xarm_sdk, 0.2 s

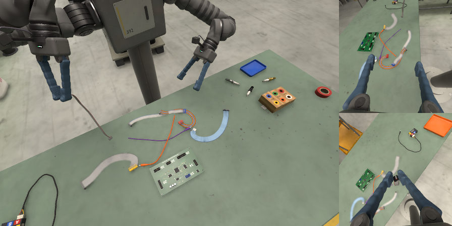R 441 -399 344, 41 -36 -84, -75 -66 -9, 14. L 464 54 153, 19 -76 -63, -96 1 -29, 124. Camera 898 -252 692, -51 22 -83, 51 85 -9
right.set_servo_cartesian([441.3, -398.6, 344.3, -174.1, -32.7, -51.9])
right.set_gripper_position(99)
left.set_servo_cartesian([463.6, 53.8, 153.4, -155.0, -46.2, -109.1])
left.set_gripper_position(850)

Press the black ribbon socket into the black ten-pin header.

right.set_servo_cartesian([441.4, -398.6, 344.4, -174.1, -32.7, -51.9])
right.set_gripper_position(64)
